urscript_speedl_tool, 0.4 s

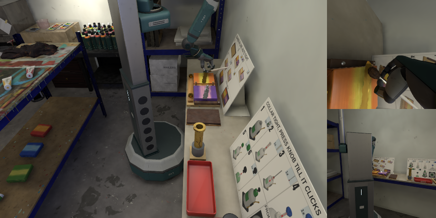R 258 661 1144, 24 85 -47, 87 3 49, 1, tips 18 34 106, 19 55 107, 7 45 63. Base. Camera 735, -4 64 77, 100 6 0

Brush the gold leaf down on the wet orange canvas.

speedl(in_tool([0.003, 0.004, 0.004, -0.01, 0.00, -0.01]), a=5)
rq_move(255)
set_thumb([0.000, 0.000, 0.000])
set_index([0.000, 0.000, 0.000])
set_middle([0.000, 0.000, 0.000])
set_base([0.000, 0.000, 0.000])
